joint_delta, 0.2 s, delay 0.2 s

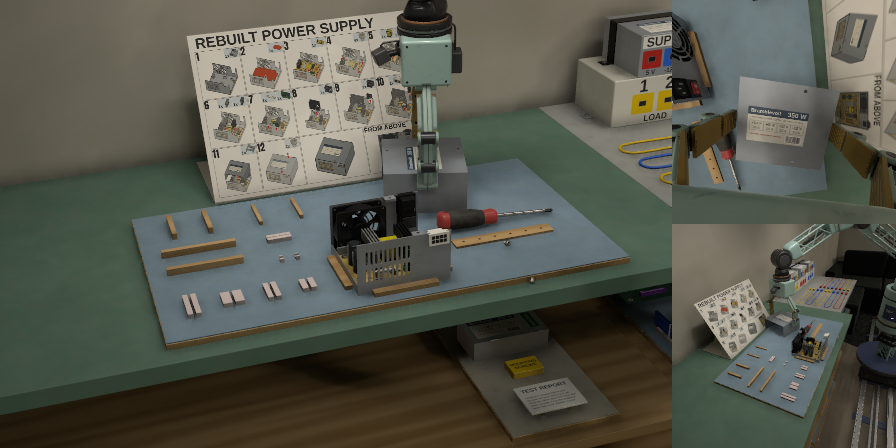R joints 12 58 59 0 63 -23, 1023 -212 68, 0 0 -100, 19 -98 0, 168. Torso joints 67. Base. Camera 802 1435 816, 20 -86 -46, -98 -21 -3

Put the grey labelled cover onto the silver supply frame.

R500500500500500500473 B500500500
